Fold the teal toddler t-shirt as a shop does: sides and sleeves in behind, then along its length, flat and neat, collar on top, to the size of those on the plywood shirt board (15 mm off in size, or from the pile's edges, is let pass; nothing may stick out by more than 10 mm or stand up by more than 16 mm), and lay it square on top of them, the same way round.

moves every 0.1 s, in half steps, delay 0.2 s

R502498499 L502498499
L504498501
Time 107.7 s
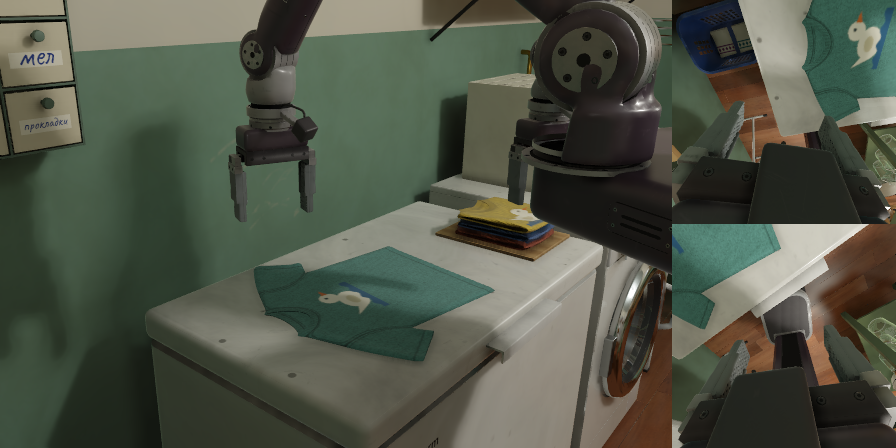C519 R586576503500600500591500542094e609455486 L477573476500600500590500543094e515463450

B501500502
L505498503500502500500 B501499504
L509498506500504500500 B502499507
L510496511 B503499509
L511496511500504500500 B504498510
L511498513500506500500 B504497512
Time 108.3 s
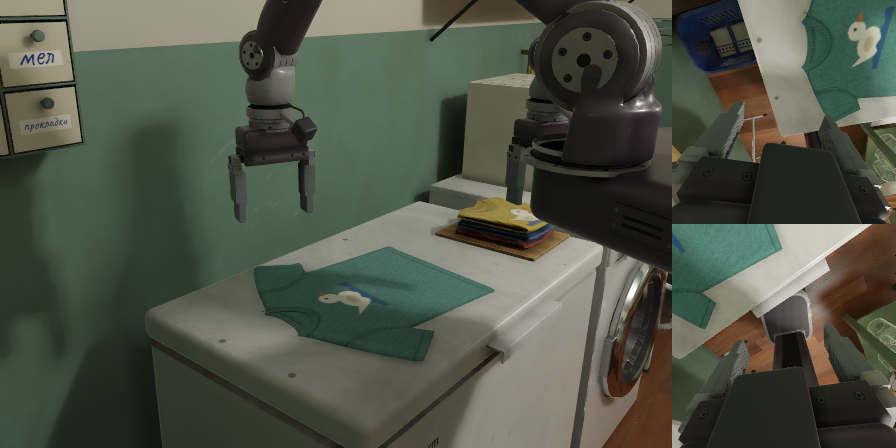C519 R585576504501600500590500543094e608455487 L477573476500600500591500542094e515464450

L514498516500506500500 B504498514
L516498519500506500500 B505498515
L514498518502506501500 B505497517
L515498521502508501500 B506497519
L519498524500508500500 B506497520
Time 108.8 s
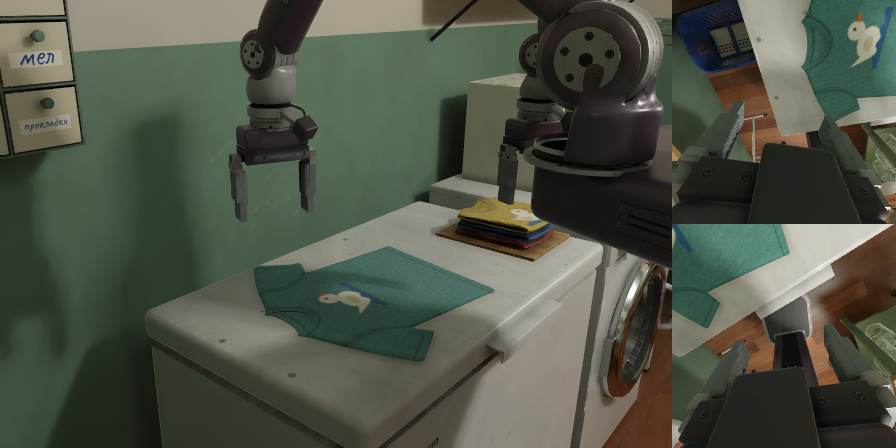C519 R582576505501600500588500547094e605455489 L477573477500600500591500542094e515464450

L518498525500508500500 B507496521
L518498525500508500500 B507496522
L520496526500508500500 B508496523
L520496526500510500500 B508496523
L519498528500510500500 B508496523
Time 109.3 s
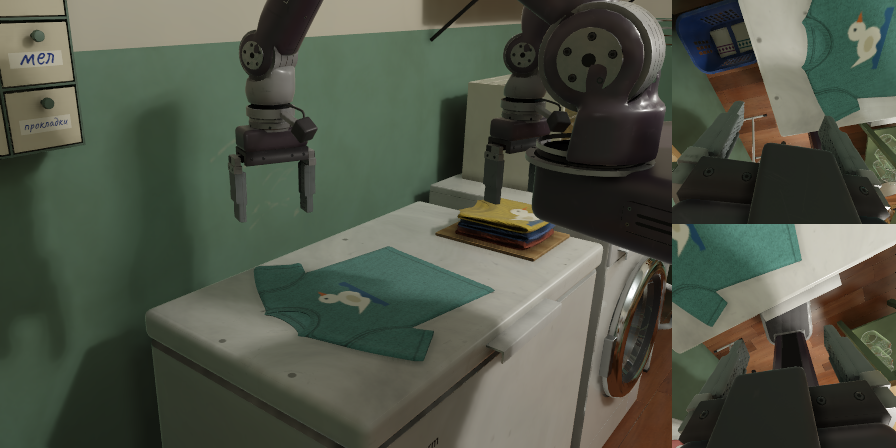C519 R575576506501600500584500554094e600455492 L477573476500600500590500543094e515464450

L519498528500510500500 B507496524
L520498526502510501500 B507496524
L520496526502510501500 B508496524
L521496528500508500500 B508496524
L519498528500508500500 B508496523
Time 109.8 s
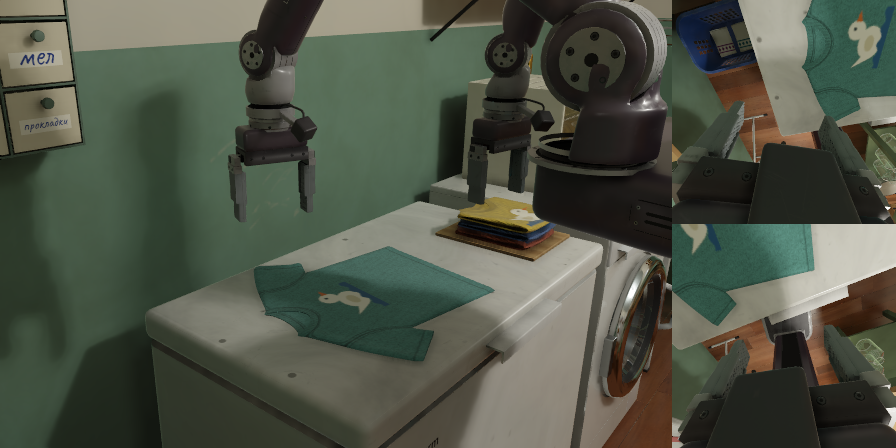C519 R568576506501600500579500561094e594455495 L477573476500600500591500542094e516464450

L520500526500510500500 B507497522
L519498524500508500500 B507497522
L517498523500508500500 B507497521
L517496521502508501500 B506496519
L517498521502508501500 B506497518
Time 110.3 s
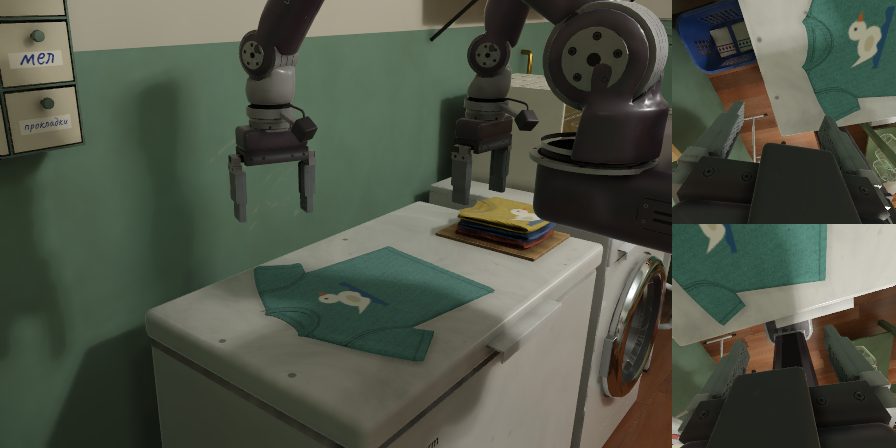C519 R561576507501600500573500568094e588455497 L477573476500600500590500543094e516464451

L516498519500506500500 B505497517
L514498518500506500500 B505498515
L512498516500506500500 B504498513
L511498513500504500500 B504498512
L508498510500504500500 B503498510
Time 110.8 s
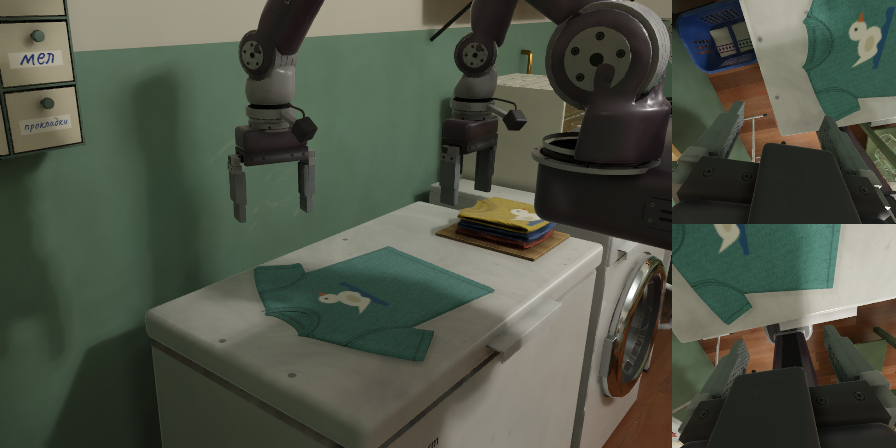C519 R555576506501600500569500573094e583455498 L477573476500600500590500543094e516464451

L508498508 B503498508
L507498506 B502499505
L505498503 B501500503
L504498501
hold
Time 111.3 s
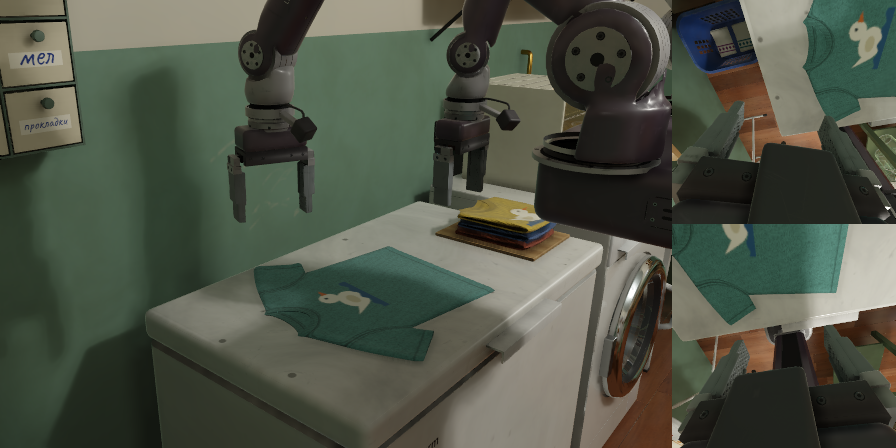C519 R553576506501600500566500575094e580455499 L477573476500600500590500543094e516465451

hold
hold
hold
R506498508
R512498516
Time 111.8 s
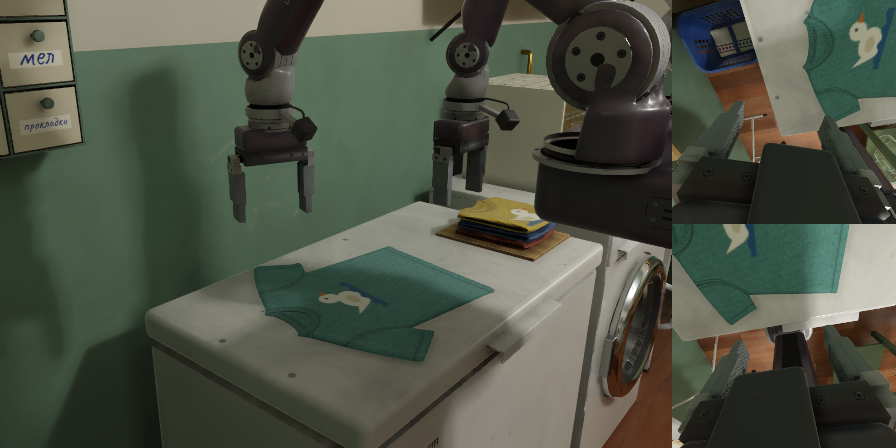C519 R552576506501600500566500575094e580455499 L477573476500600500590500543094e516465451

R523498531498500499500
R531498548499500498500
R540500567499500498500
R549500581497500497500
R554498591497500495500
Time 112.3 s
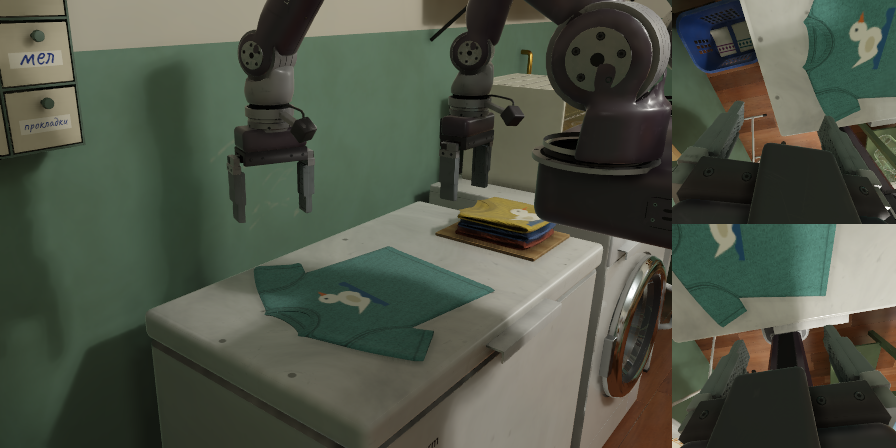C519 R557576514502600499566500575094e582455504 L477573476500600500590500543094e516465451

R558498594497500495500
R560500595499500496500
R559500596500500494500
R559498596500500494500
R557498596497500495500
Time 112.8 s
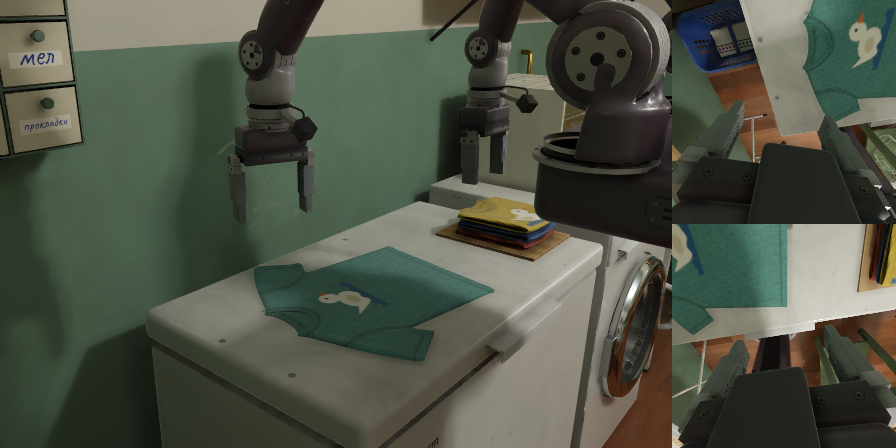C519 R572576538505600495566501575094e590455521 L477573476500600500590500543094e516465451

R557498596497500495500
R559498596500500494500
R559498596500500494500
R558498594500500494500
R556498592499498496500
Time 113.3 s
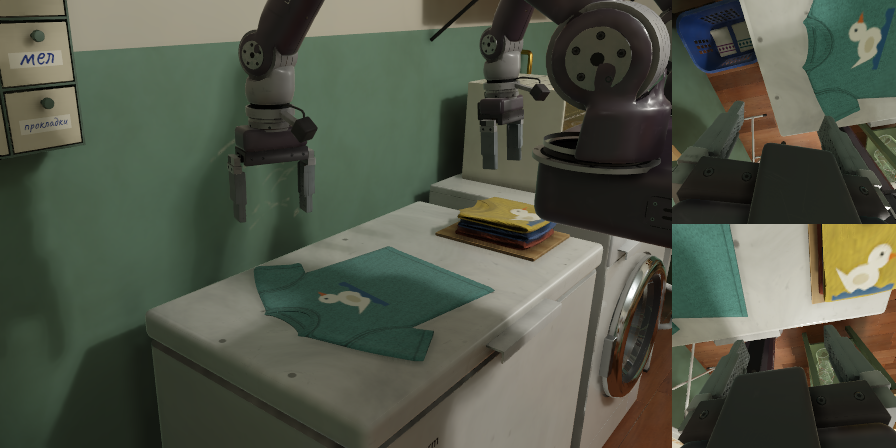C519 R587576564508599491566501575094e600459536 L477573476500600500590500543094e516465451

R552500586499498496500
R543498571499500496500
R535498555499500496500
R523498537
R513498520
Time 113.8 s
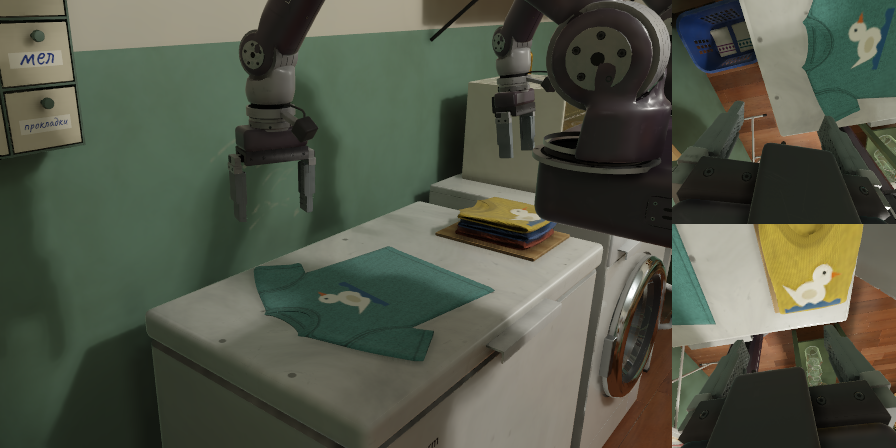C519 R600576586512599489566501575094e609467548 L477573476500600500590500543094e516464451

R508496508
hold
R501498498
hold
hold
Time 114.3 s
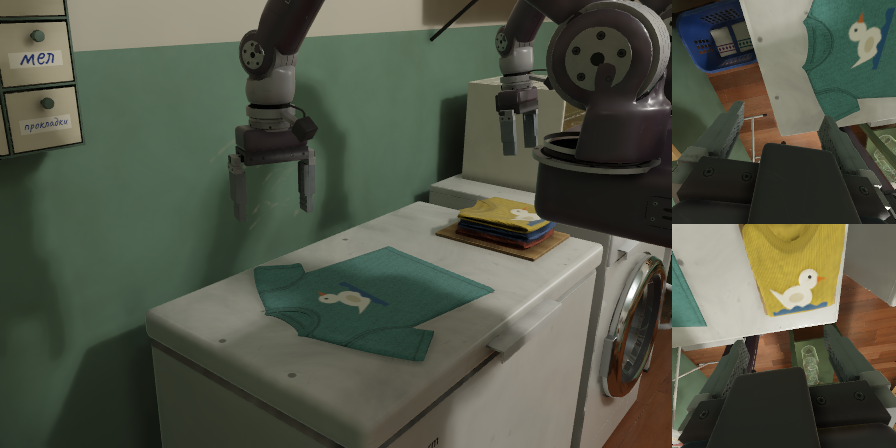C519 R603576590513599489565500576094e611469551 L477573476500600500590500543094e516464451

hold
hold
R501496496
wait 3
R499500496 L502500499500498500500
R498502493500498500500 L502502499500496500500
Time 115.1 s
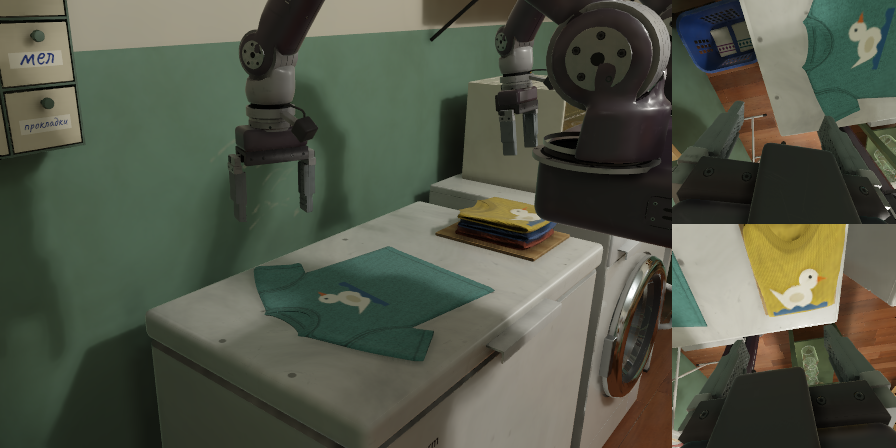C519 R603576590513599489565500576094e611469551 L477573476500600500590500543094e516464451

R494506490500494500500 L504506499500492500500
R493508486500490500500 L506510500500488500500
R489512480499486502500 L508516500500484500500
R485516477499484502500 L510520501500480500500
R482522473501480502500 L512522503500474500500
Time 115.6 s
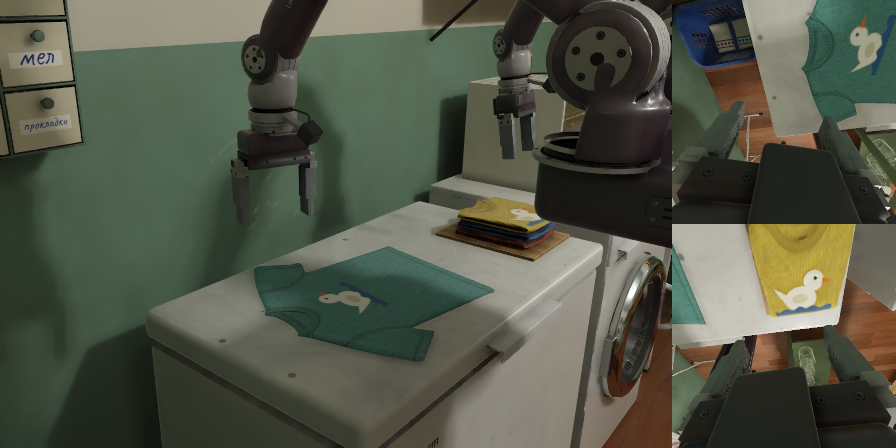C519 R601578588513599489561500579094e610469551 L478575477500600500587500550094e516465451

R480524468501476504500 L514526504500470500500
R476526465501474504500 L515530504502466501500
R475530460499474504494 L515532504502464501494
R473530460499472504500 L515534504500464500500
R475532460501472504493 L515534504500464500493
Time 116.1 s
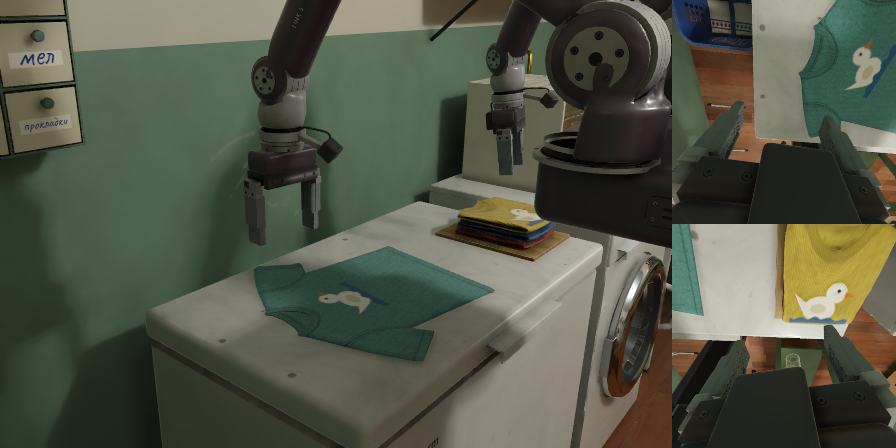C519 R596585580512599492543502590090e605470549 L481583478500600500570500572094e515469454

R475532462501472504500 L517532505500462500500
R473532460499472504494 L517534505500462500493
R473530462500472506500 L515534504502464501500
R475530460500470506493 L515532504502464501494
R475530460501470504500 L517532505500464500500
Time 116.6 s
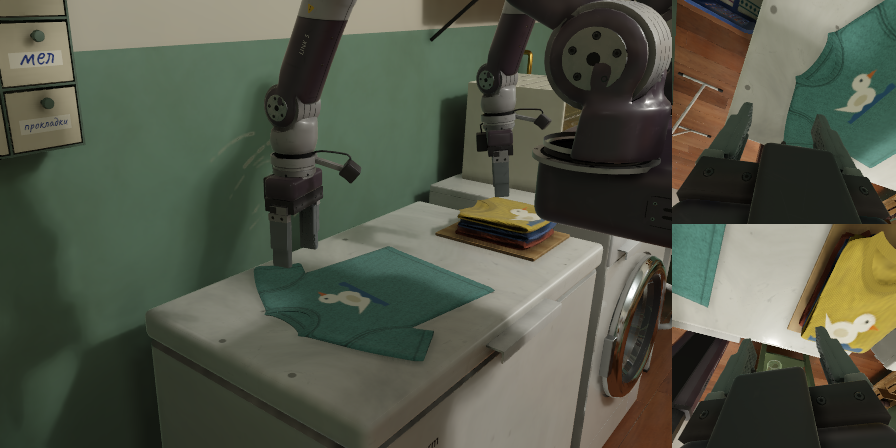C519 R588594570511599495518503598075e598474547 L485593480500600500541500591074e514475458

R473532460499472504493 L517534505500464500493
R473532462499472504500 L517534505500462500500
R473532462501472504494 L515532506499462502494
R473532460500472506500 L515534506499464502500
R473530460500470506494 L517534505502464501493
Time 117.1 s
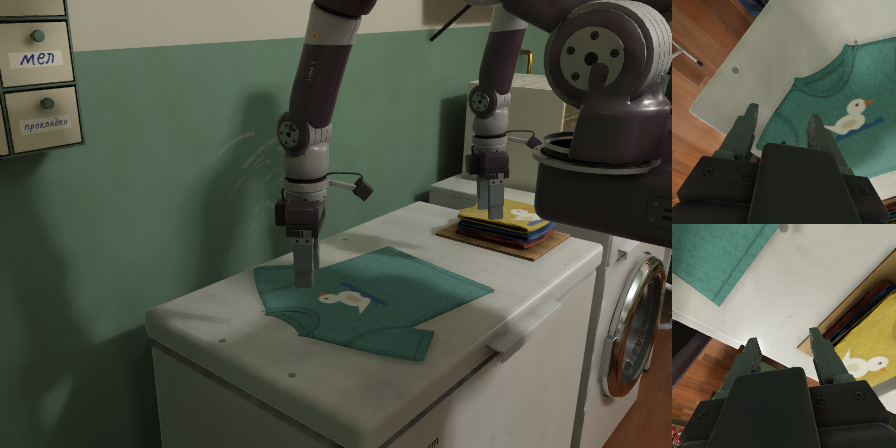C519 R580603560508600498490503599055e590479544 L489602481500600500507500600055e514482461

R475530460499470504500 L518534503502462501500
R475530460499472504493 L517532505500462500494
R473532462501472504500 L517532507500464500500
R473532462500472506500 L517532507500464500500
R477528463500474506500 L515530504502466501500
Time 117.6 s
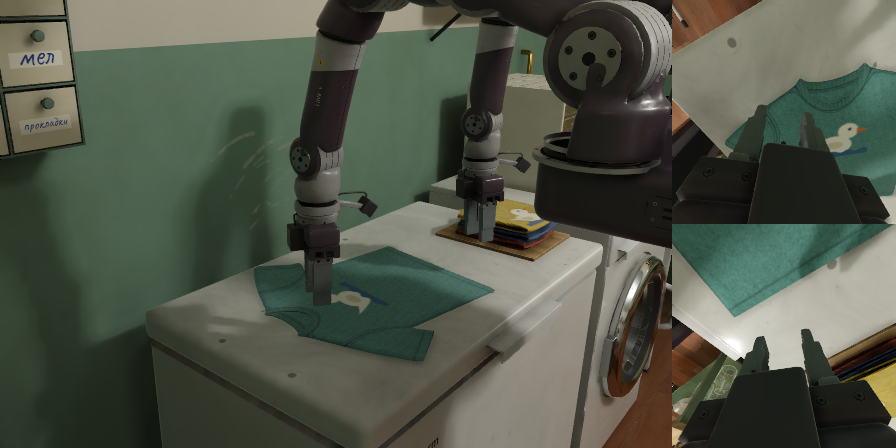C519 R573612550505600499463503593042e582486539 L493612483500600500472500596042e514490465

R480526466501476504500 L514528504502470501500
R483522469499480502500 L512524503500474500500
R486518476499482502500 L512520503500478500500
R491514481499486502500 L508514502499482502500
R494512484501490502500 L508512500500486500500
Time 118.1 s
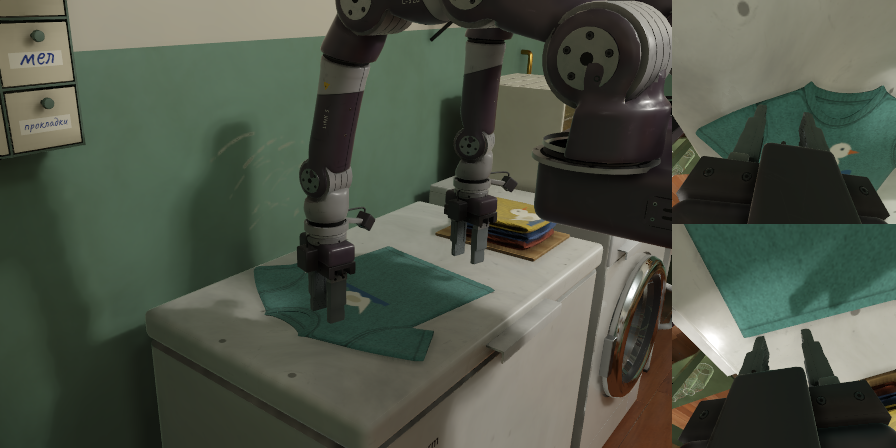C519 R566620542502600500443501582042e575493534 L497620485500600500446500584042e514497468

R495508486501492502500 L506506500502490501500
R498502491499496502500 L504502499
R501500496 L502500499500498500500
hold
hold
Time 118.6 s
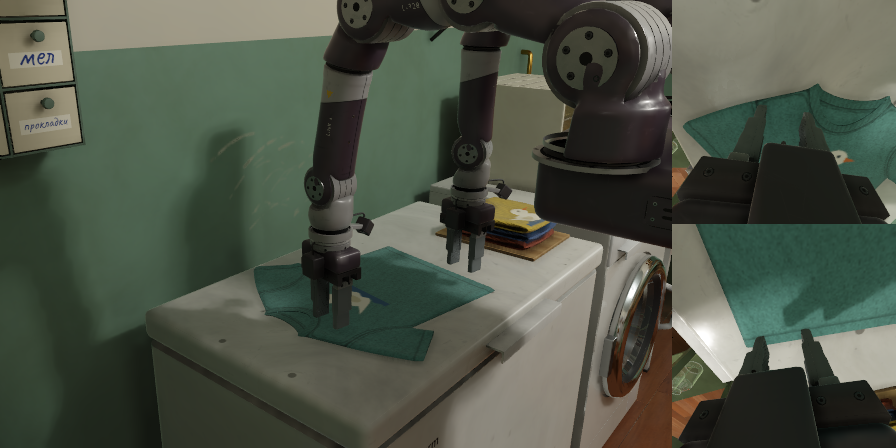C519 R564622538500600500437500578042e572496532 L498623485500600500437500578042e515499469

hold
hold
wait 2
R502498499 L502496499
hold
hold
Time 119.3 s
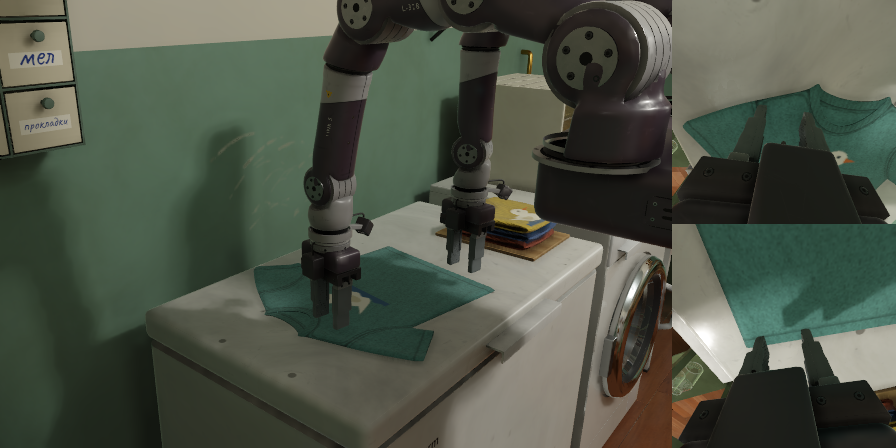C519 R564622539500600500437500578042e572496532 L498623485500600500437500578042e515500469

hold
R502502499 L502500499
R504506499 L502504499
R504510499 L502510499
R504516499 L502516501
R504522499 L504520501
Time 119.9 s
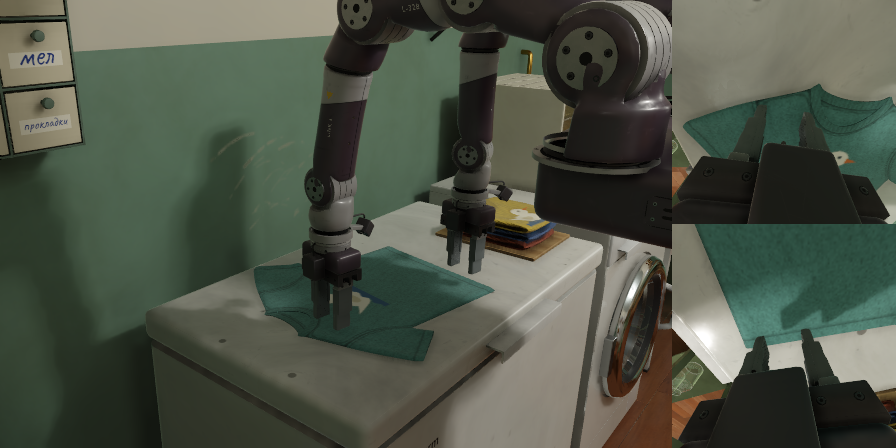C519 R565624539500600500437500578042e572496533 L498623485500600500437500578042e515500469

R504526499 L504522501
R504524499 L504522499
R505518497 L504516501
R502512499 L504512501
R502506499 L502506501
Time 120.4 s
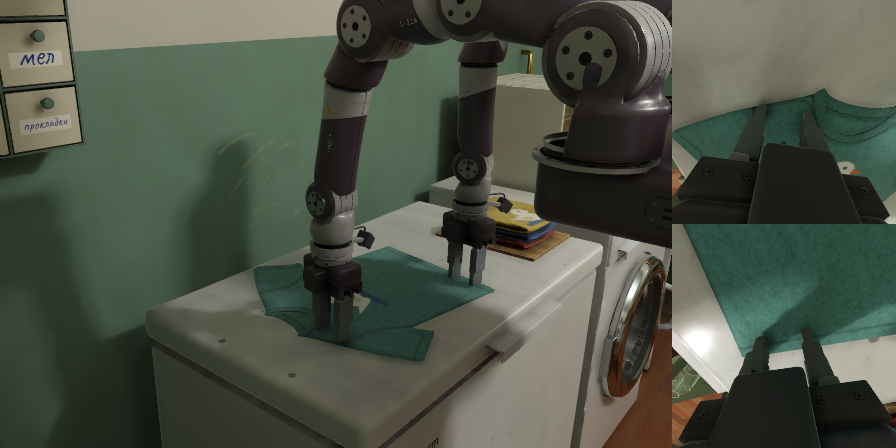C519 R566630539500600499437501578042e571502534 L499629485500600500437500578042e515505470

R502502499
hold
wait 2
R501502498500500500494 L501502498500500500494
hold
hold
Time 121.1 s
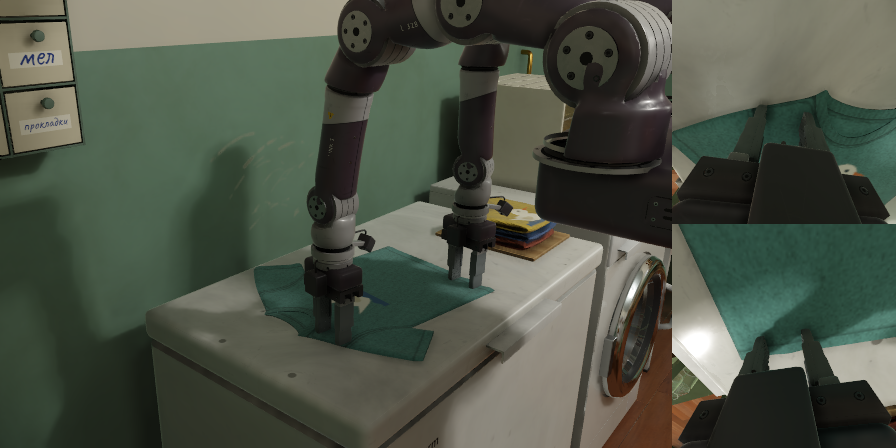C519 R566631539500600500437500578042e572504534 L499630486500600500437500578042e515507470

hold
R502502499500498500497 L503502497500500500497
hold
hold
hold
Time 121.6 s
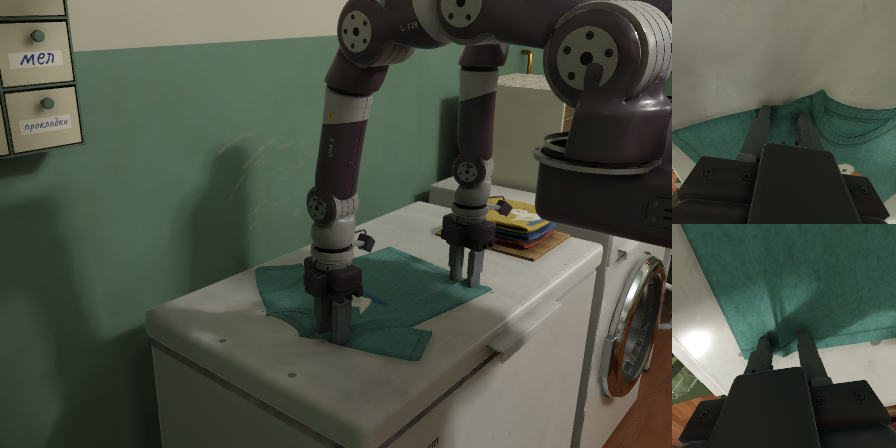C519 R565631539500600500437500578033e572504534 L499630486500600501437499578034e515507470

R503502497500500500495 L503502497498500499495
hold
hold
hold
R502502499500500500497 L503502497500500500496
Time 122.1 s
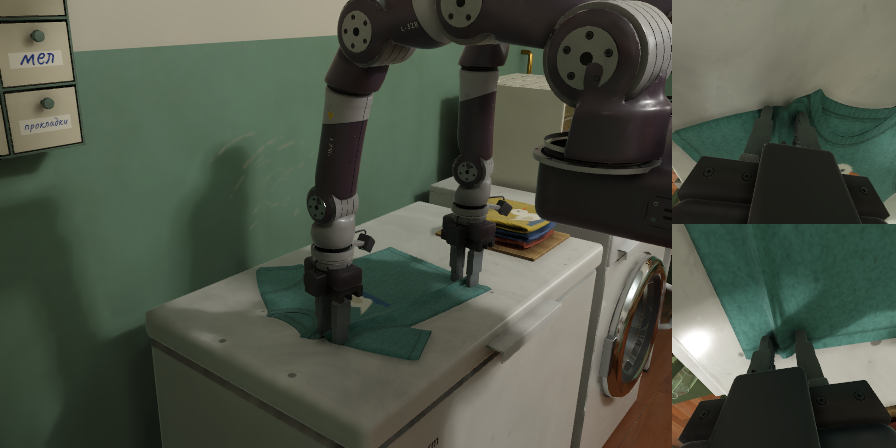C519 R565631539500600500437500578029e572504534 L499630486500600500437500578029e515507470

hold
hold
hold
R503502497500500500495 L502502499498500499496
hold
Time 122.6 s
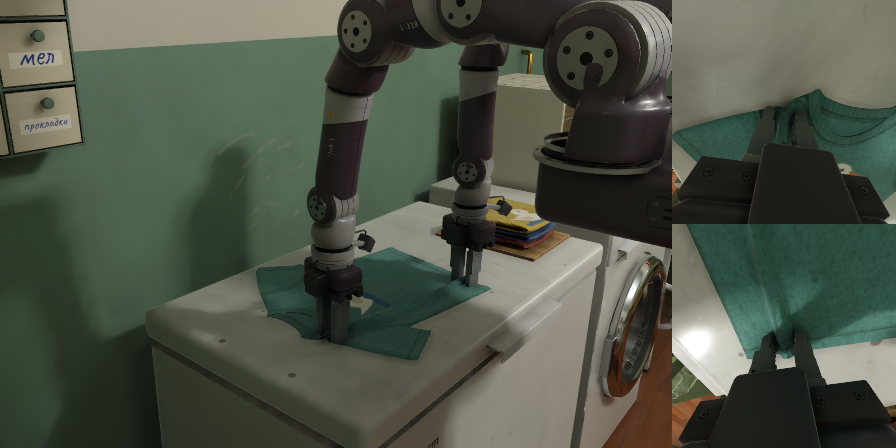C519 R565631539500600500437500578026e572504534 L499630486500600500437499578025e515507470

hold
hold
R502502499500500500496 L503502497500500500496
hold
hold
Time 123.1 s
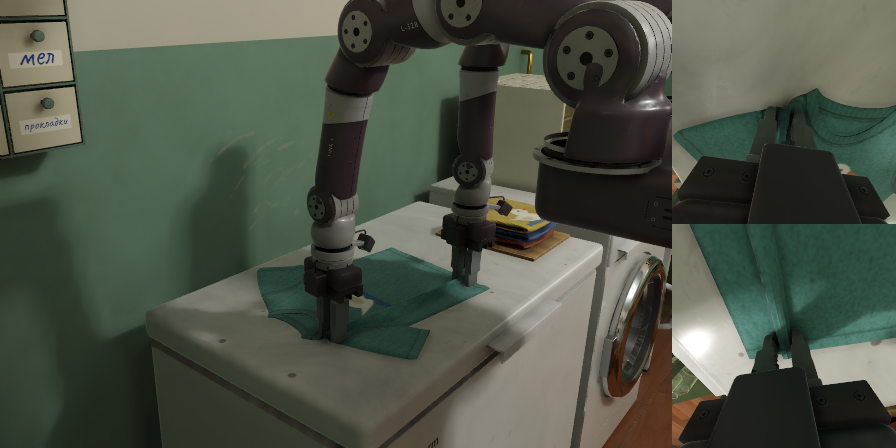C519 R565631539500600500437500578017e572504533 L499630486500600500437500578017e515507470

hold
R502502499500500500496 L503502497500502500496
hold
hold
hold
R503502497500500500493 L502502499498500499493
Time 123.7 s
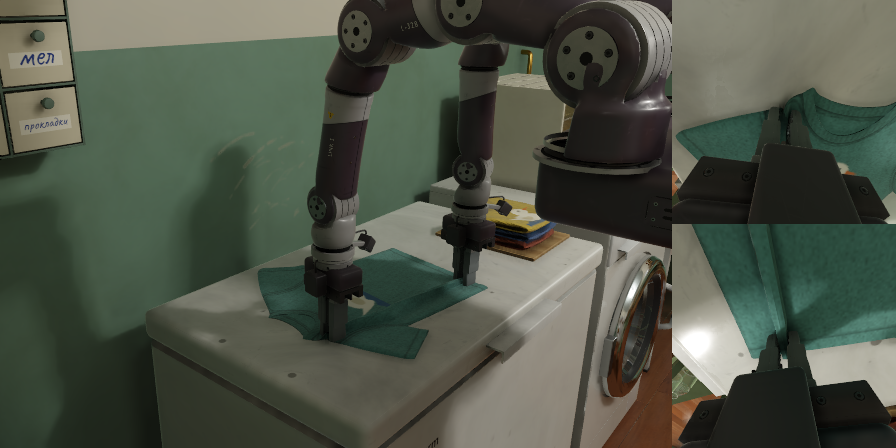C519 R565631539500600500437500578013e572504534 L499630486499600500438499578014e515507470

R503502497500500500493 L503502497498500499493
L503502497500500500500
hold
R502502499
hold
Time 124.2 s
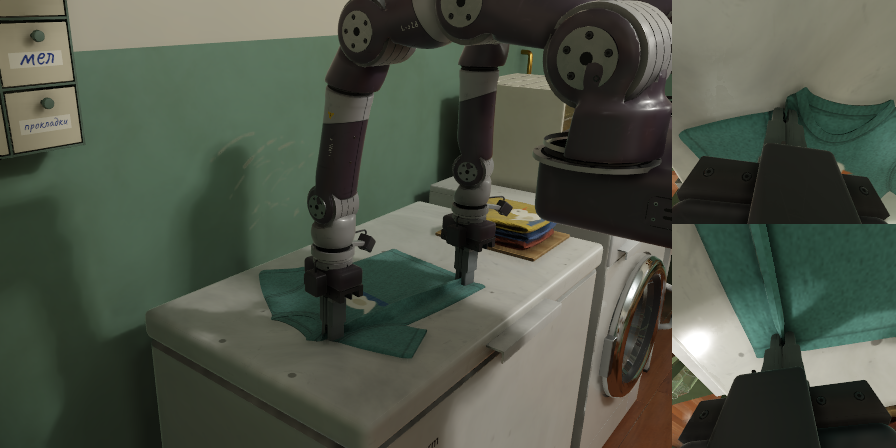C519 R565631539500600500437500578005e572504533 L499630486499600500437500578005e515507470

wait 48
R504498499 L502498499
R504494499500502500500 L502492501
R502486501 L502484501500502500500
R502476501 L500476500
R501466498 L498468499
R501460496 L496460499
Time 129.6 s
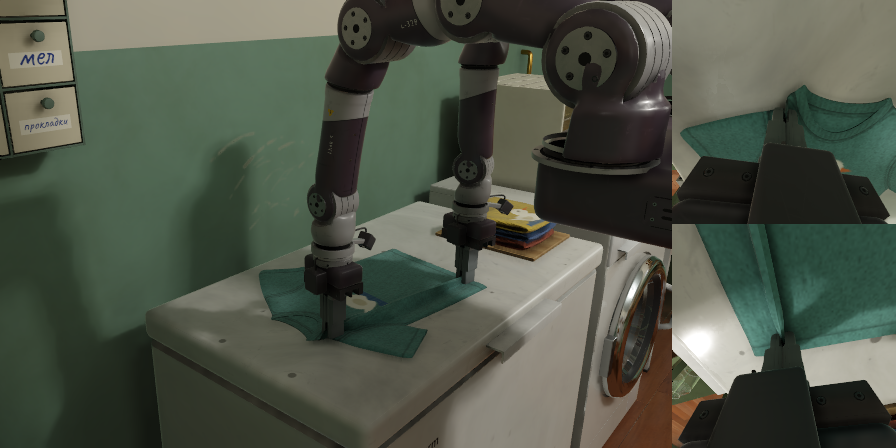C519 R566630539500600500438500578004e572503534 L499629486500600500438500578004e515505470

R500456494500502500500 L494456498500502500500
R500452492500504500500 L494452498500504500500
R501450490500504500500 L494450498
R501450490 L494450498498502499500
R503452490500502500500 L494452498498504499500
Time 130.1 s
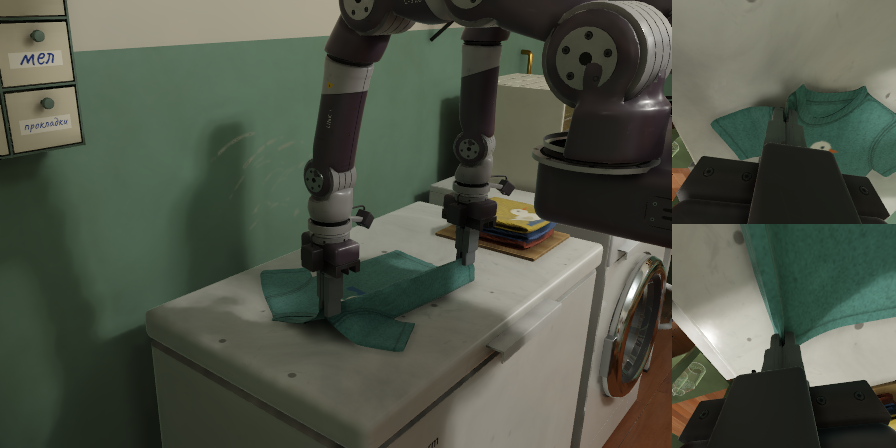C519 R565619538500600500439500579004e572492532 L498618486499600500439499579004e516496469

R503452490500504500500 L494450498500504500500
R501452490 L494450498500504500500
R501452490498504499500 L495452497
R501452490 L494452498500502500500
R501452490500504500500 L494450498501504498500
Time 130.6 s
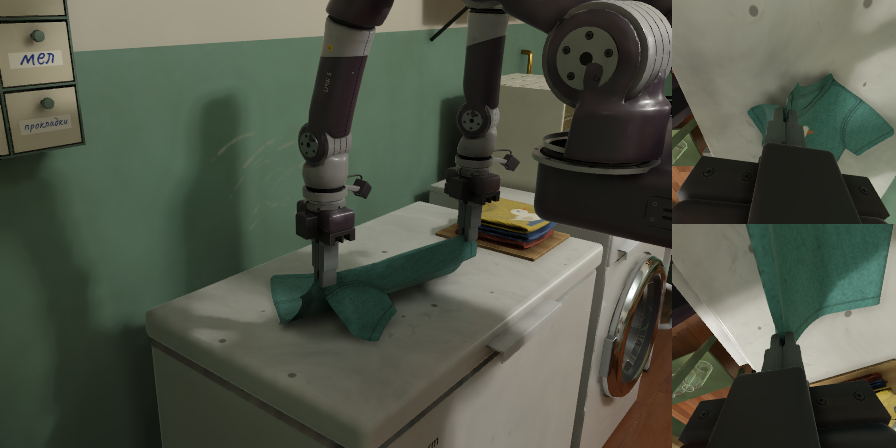C519 R565606536500600501441499581004e574479528 L496605486499600500442500581004e517484466

R501452490 L494450498
R500452492500502500500 L496452499500502500500
R500454492498502499500 L496454499500504500500
R500458492498504499500 L496458499
R502466494 L497466497498502499500
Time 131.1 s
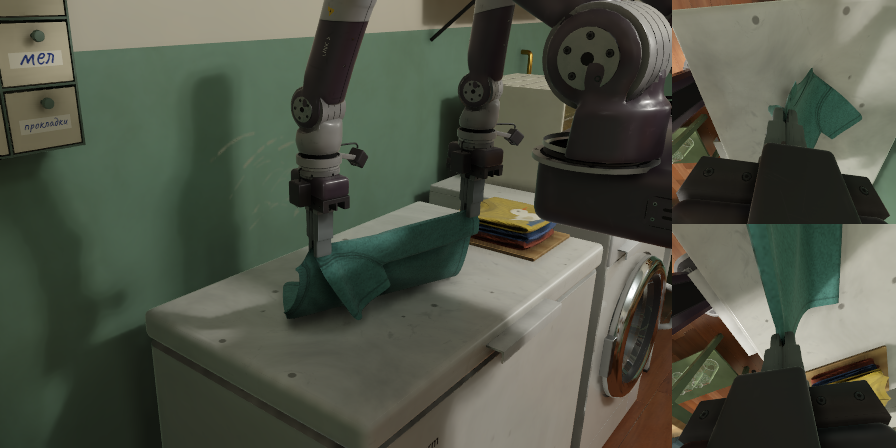C519 R564593534499600500444499583004e578467524 L494592486500600501444500583004e520474462

R502474494 L496474499
R501482496 L498482499
R501488498 L500488500
L502494499
hold
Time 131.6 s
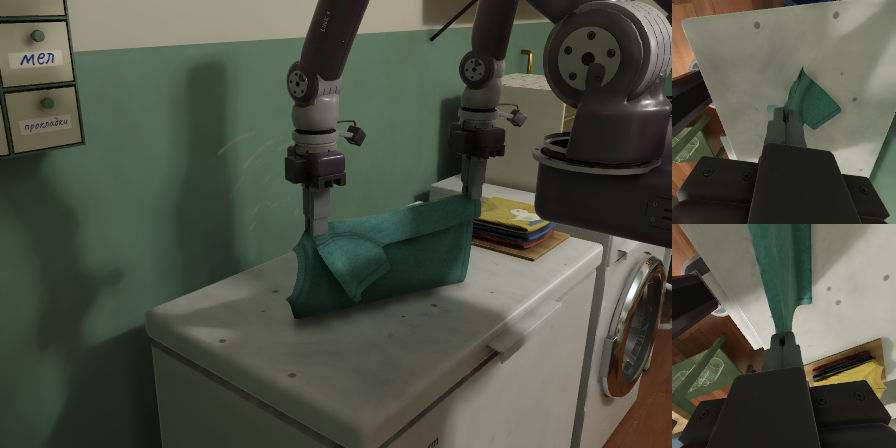C519 R564584532500600500445500584004e582460520 L492584486500600500445500584004e521469460

hold
R502498499
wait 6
R503496497500502500500 L501494496500502500500
R503492495 L501490496
R505486491 L503486495
R506480487502502501500 L505480491
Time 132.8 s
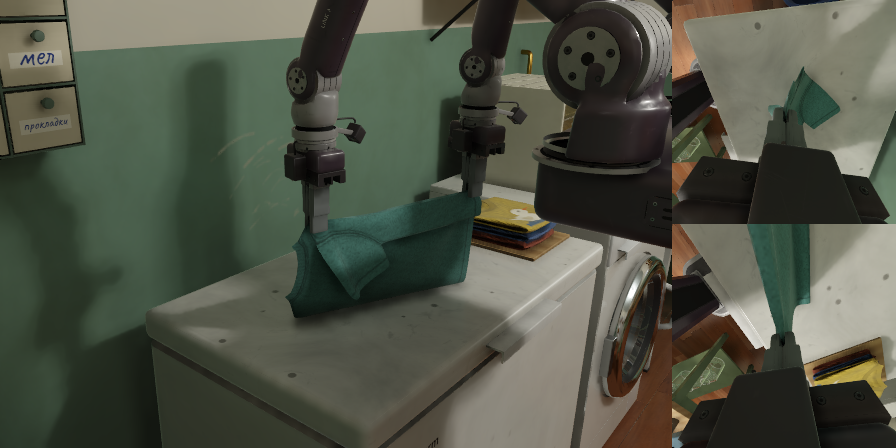C519 R564583532500600499446500584004e583460520 L492583486500600500446500584004e522468460

R509474482 L504472486500502500500
R510466478500502500500 L504466485500504500500
R511460474498504499500 L505460483500504500500
R512456470498504499500 L507456481500504500500
R513454468500504500500 L508454479500504500500
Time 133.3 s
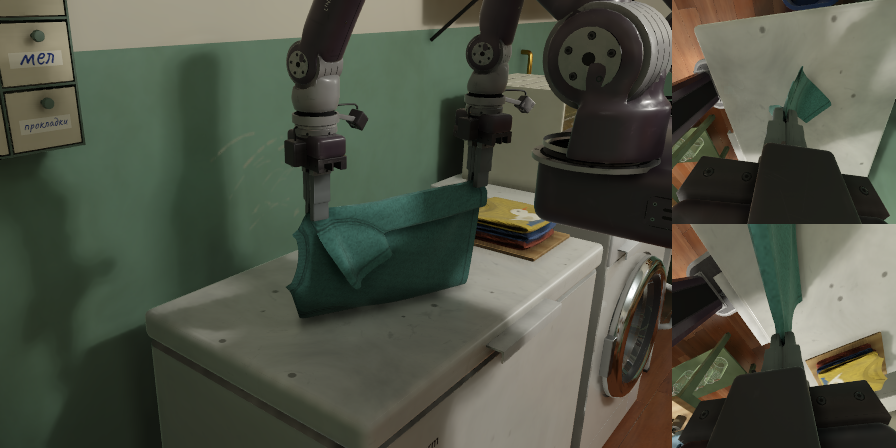C519 R566577528500600500447500585004e586454516 L493576483500600500448500585004e524463457

R513454468500504500500 L506452479500504500500
R513452466501504498500 L504452478500504500500
R511452468500504500500 L504452478500504500500
R511454468498504499500 L506454479498504499500
R511456468498504499500 L503454480498504499500
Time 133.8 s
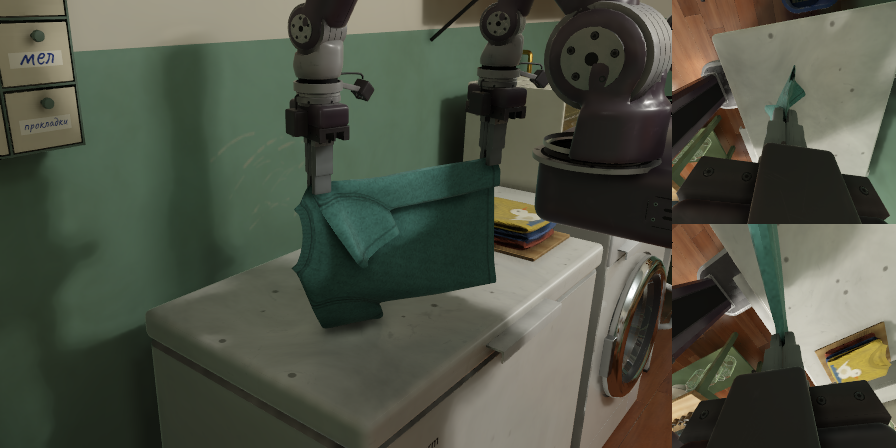C519 R569564519500600501451499587004e594444506 L494564477500600501451499587004e528454450

R510460472498504499500 L503458482500504500500
R509464475498504499500 L504464485500504500500
R505470481 L504472486
R504478485500502500500 L503478488498502499500
R505486489 L502484492
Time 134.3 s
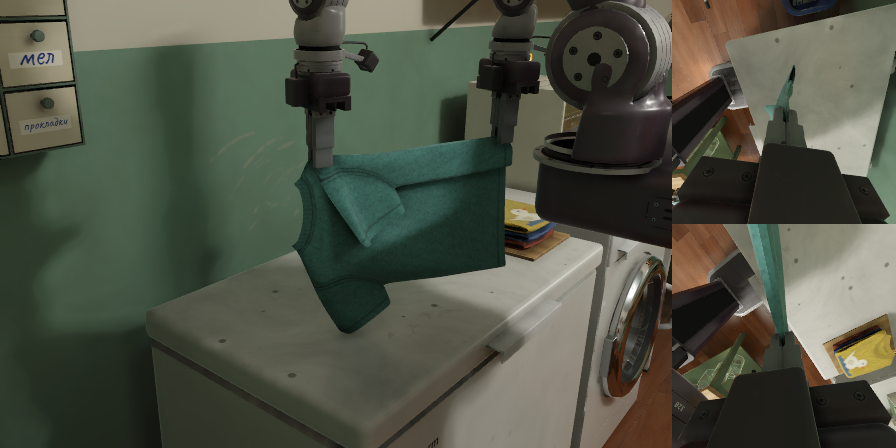C519 R570553512499600500454500589004e605437498 L495553473500600500454500589004e534447444

R504490493 L501490496
L502494499
hold
hold
hold
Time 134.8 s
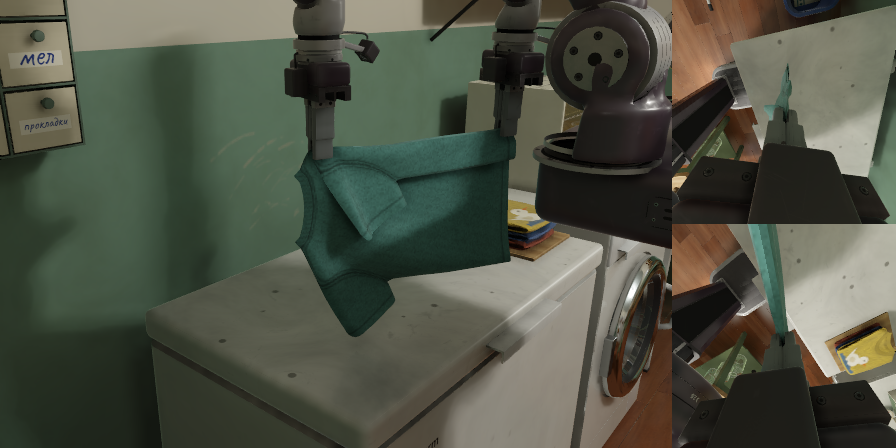C519 R571551510500600500455500589004e608436496 L495550471500600500454500589004e535445442

hold
hold
hold
L502498499
hold
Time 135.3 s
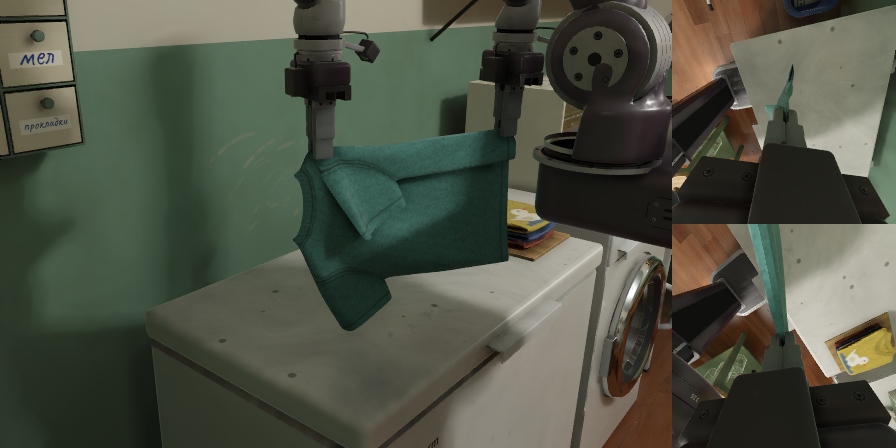C519 R571551510500600500454500589004e608436496 L495550471500600500454500589004e535445442

hold
hold
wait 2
R501500502 L499500502
R498504508 L498504506
R494510515 L494508513
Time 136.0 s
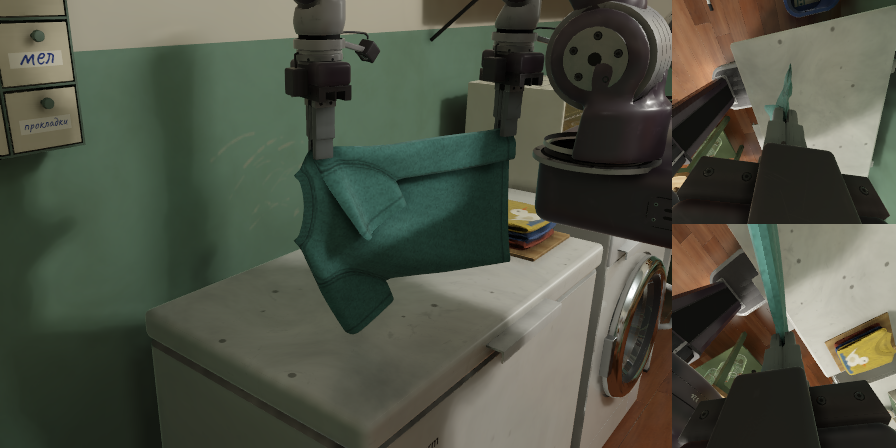C519 R571551510500600500454500589004e608436496 L495550471500600500454500589004e535445442

R492514521 L490512520
R488518528 L486518529
R484522535 L484524537
R480528542 L480528542501500502500
R477532546502500501500 L480530544503500503500
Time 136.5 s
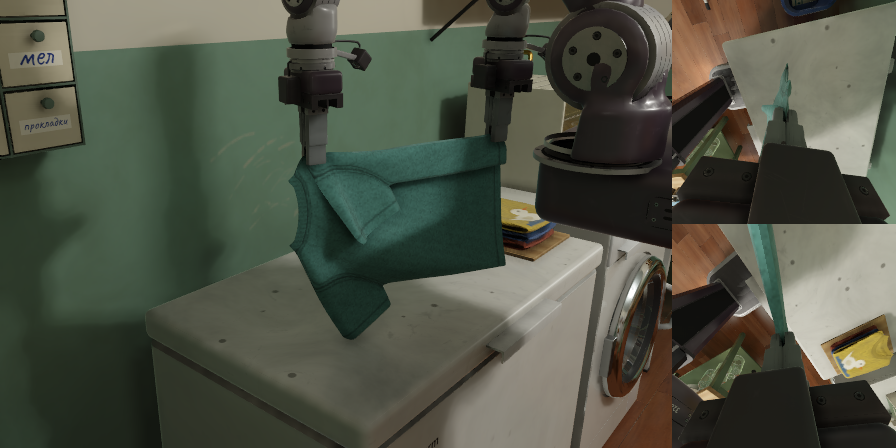C519 R568555515500600500454500589004e603438500 L492554477500600499454501589004e532449446

R477534546504500501500 L479534546
R477536546505500503500 L477536546506500502500
R477536546507500504500 L477536546505500503500
R479536546 L477536546505502503500
R479536546505500503500 L477536546505502503500
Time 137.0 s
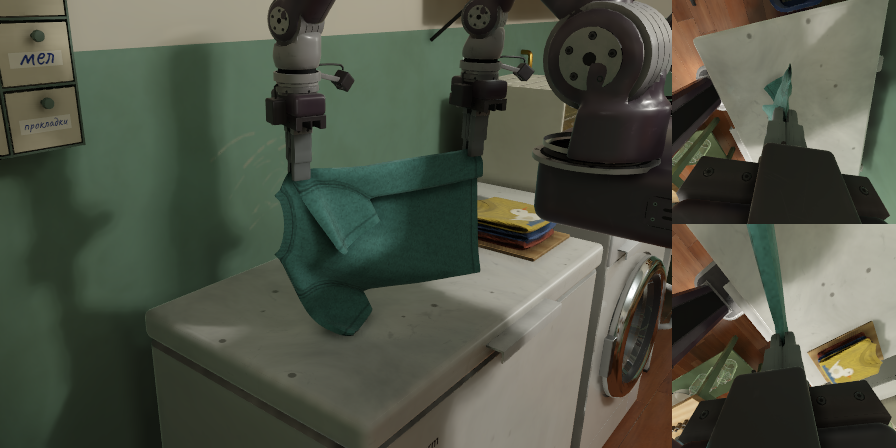C519 R561564528499600501455498589004e593445509 L485564490499600502454498589004e525459454

R477536546505500503500 L477536546505500503500
R477536546505500503500 L478536544505500503500
R477536546505500503500 L478536544507500504500
R477536546507500504500 L477536546
R476536545 L477536546505500503500
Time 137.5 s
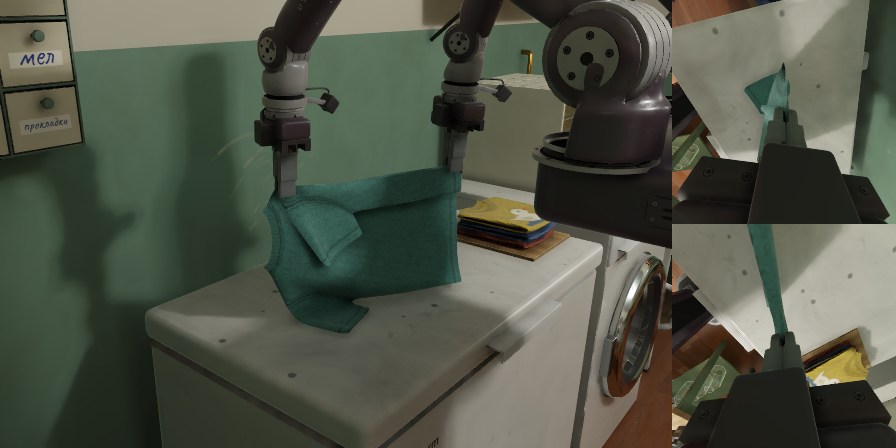C519 R555575541497600505454494589004e586455518 L479574502497600506455494589004e520471462

R476536545506502502500 L477536546505500503500
R477534546505502503500 L478536544505500503500
R480530542505500503500 L479532540505500503500
R483528535505500503500 L482528537505500503500
R486522527506500502500 L486522529505500503500
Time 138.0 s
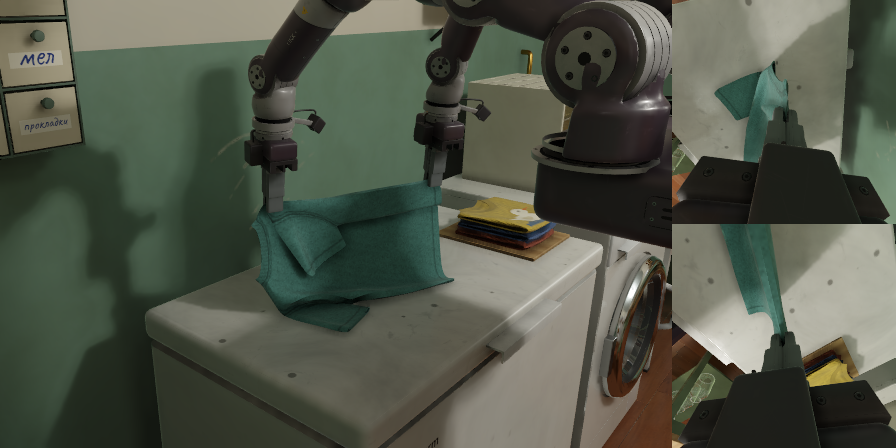C519 R549585554495599509455490589004e580466526 L472585515495599509455490589004e516486469

R490516522 L490516520
R492508514 L494508513
R496504507501500502500 L496504507
L499502502502500501500
R502500499
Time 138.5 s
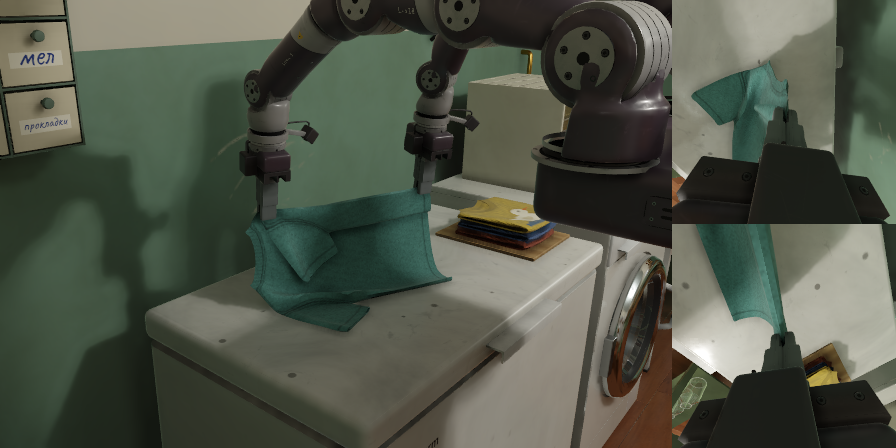C519 R545590560494599512455487588004e577474530 L469590522494599512455487588004e515497472

hold
hold
hold
hold
hold
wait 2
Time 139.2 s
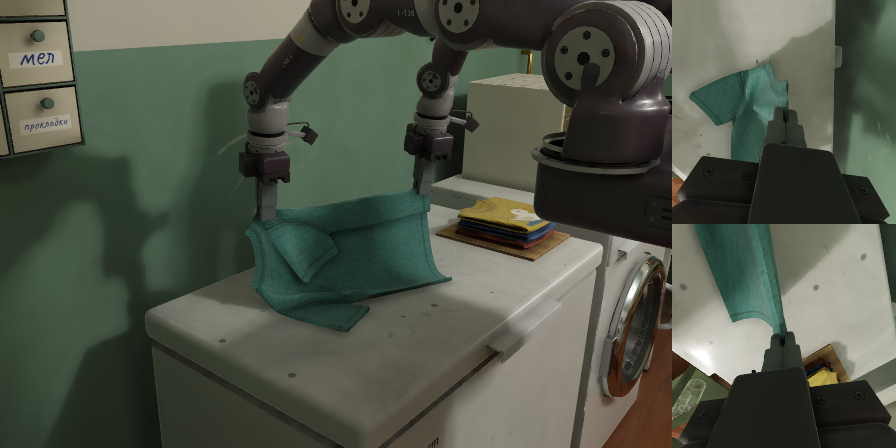C519 R545591561494599512455486588004e577474530 L469590522494599512455486588004e515498472

R503498495 L503498495
R507498489 L505498489
R511498482 L511498480
R513498474 L515498475
R517498467 L517498467
R520500464 L520498462
R520500462 L520498462
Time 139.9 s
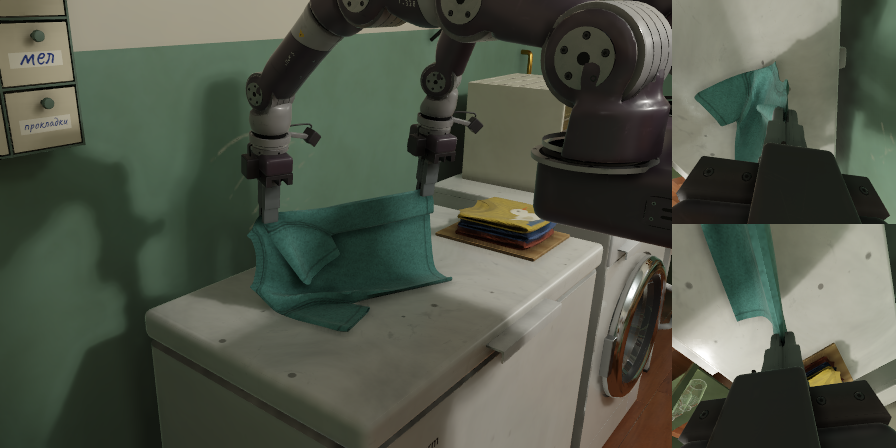C519 R547591557493599512455486588004e577472529 L471590519494599513455486588004e515494471

R520502462 L520500464
R519508466502500501500 L520506464
R518514470 L517514467501500502500
R516516471504500501500 L514516473503500503500
R512516476 L512516478504500501500
